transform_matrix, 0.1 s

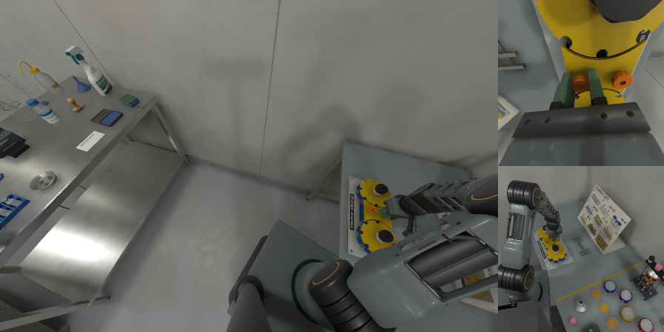R 454 -165 928, 0 0 -100, -37 93 0, 25. Base. Camera -3 204 1600, 43 28 -86, 55 -84 0
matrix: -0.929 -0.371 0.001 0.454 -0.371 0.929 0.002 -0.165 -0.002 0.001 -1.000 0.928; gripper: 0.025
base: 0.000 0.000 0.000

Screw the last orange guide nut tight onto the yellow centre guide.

matrix: -0.998 0.065 -0.001 0.454 0.065 0.998 0.009 -0.165 0.002 0.009 -1.000 0.929; gripper: 0.035
